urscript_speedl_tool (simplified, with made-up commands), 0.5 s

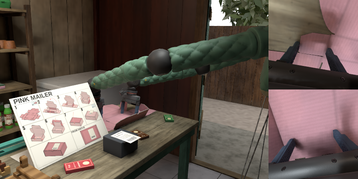R -24 522 1511, -12 98 -16, -80 0 60, 99. L -219 522 1407, 3 100 5, 62 -6 78, 69. Base. Camera 538, 0 23 97, 100 -2 0

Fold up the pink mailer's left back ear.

right: speedl(in_tool([-0.001, 0.000, 0.000, 0.00, 0.00, 0.00]), a=5)
right: rq_move(23)
left: speedl(in_tool([0.000, 0.025, -0.062, -0.04, -0.01, 0.00]), a=5)
left: rq_move(102)
set_base([0.000, 0.000, 0.000])
